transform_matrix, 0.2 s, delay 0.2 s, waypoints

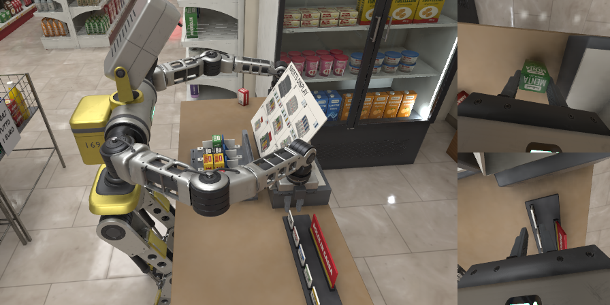R 526 -262 97, 0 0 -100, 100 0 0, 24. L 601 333 69, 0 0 -100, -15 -99 0, 49. Base. Camera 276 -941 844, 7 79 -61, 100 -9 -1
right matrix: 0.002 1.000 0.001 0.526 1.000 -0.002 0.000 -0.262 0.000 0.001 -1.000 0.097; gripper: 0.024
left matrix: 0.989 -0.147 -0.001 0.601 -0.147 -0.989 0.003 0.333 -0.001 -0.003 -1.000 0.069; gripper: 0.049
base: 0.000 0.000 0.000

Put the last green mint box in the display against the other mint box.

right matrix: 0.002 1.000 0.002 0.526 1.000 -0.002 0.001 -0.262 0.001 0.002 -1.000 0.098
left matrix: 0.989 -0.146 0.001 0.599 -0.146 -0.989 0.003 0.337 0.000 -0.003 -1.000 0.085; gripper: 0.043
